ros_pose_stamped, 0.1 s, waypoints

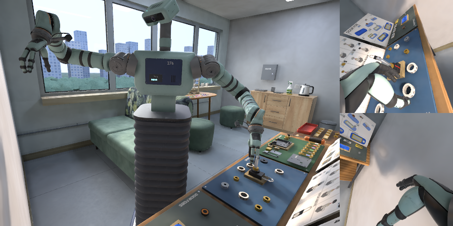R 357 -431 399, 0 0 -100, 100 0 0, 81, tips 13 -10 103, 18 89 104, 3 90 105. L 275 418 43, 0 0 -100, -98 18 0, 46, tips 13 -10 105, 20 -69 106, 6 -68 105. Base. Camera 989 58 421, -97 -2 -25, -3 100 4
right_pose: {position: {x: 0.3574, y: -0.4307, z: 0.3992}, orientation: {x: -0.707, y: -0.707, z: -0.001, w: 0.000}}
right_gripper: {position: 0.0806}
right_thumb: {thumb_x: 0.0126, thumb_y: -0.0103, thumb_z: 0.1033}
right_index: {index_x: 0.0178, index_y: 0.0890, index_z: 0.1043}
right_middle: {middle_x: 0.0034, middle_y: 0.0896, middle_z: 0.1053}
left_pose: {position: {x: 0.2746, y: 0.4179, z: 0.0429}, orientation: {x: -0.641, y: 0.767, z: 0.000, w: 0.001}}
left_gripper: {position: 0.0462}
left_thumb: {thumb_x: 0.0127, thumb_y: -0.0097, thumb_z: 0.1047}
left_index: {index_x: 0.0205, index_y: -0.0687, index_z: 0.1055}
left_middle: {middle_x: 0.0058, middle_y: -0.0683, middle_z: 0.1054}
base: {forward: 0.0000, left: 0.0000, turn_left: 0.000}

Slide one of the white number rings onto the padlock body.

right_pose: {position: {x: 0.3570, y: -0.4307, z: 0.3993}, orientation: {x: -0.707, y: -0.707, z: 0.000, w: 0.001}}
left_pose: {position: {x: 0.2757, y: 0.4170, z: 0.0428}, orientation: {x: -0.639, y: 0.769, z: 0.001, w: 0.000}}
left_gripper: {position: 0.0460}
left_thumb: {thumb_x: 0.0131, thumb_y: -0.0096, thumb_z: 0.1046}
left_index: {index_x: 0.0205, index_y: -0.0691, index_z: 0.1055}
left_middle: {middle_x: 0.0058, middle_y: -0.0682, middle_z: 0.1054}
base: {forward: 0.0000, left: -0.0003, turn_left: -0.001}
